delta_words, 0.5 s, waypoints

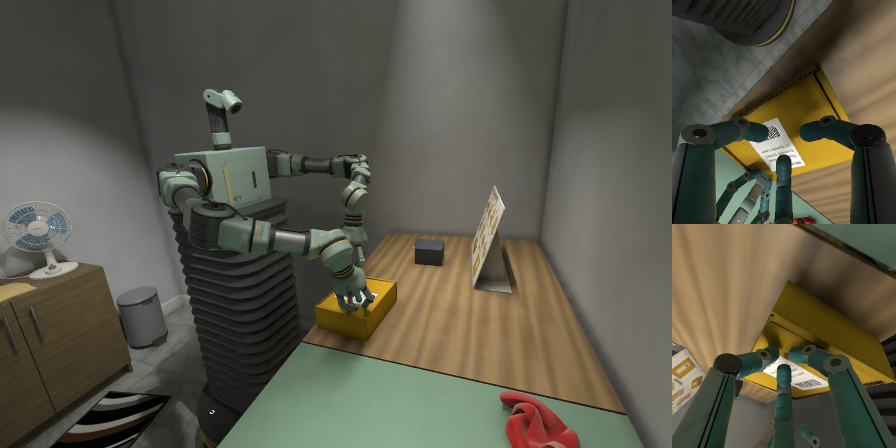R 32 469 790, 25 88 40, -86 0 52, 14, tips 0 -15 146, 13 8 146, -13 8 147. L 20 436 947, -10 98 -14, 58 17 80, 38, tips 0 27 133, 23 -14 132, -23 -14 133. Base. Camera 561, -2 28 96, 100 7 0

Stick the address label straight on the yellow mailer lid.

R left 2 down 7 near 1 tipaway 0 open 16t500500500i524506506m500500500 L left 10 down 17 near 20 open 1t500500500i500500500m500499500 B500500500
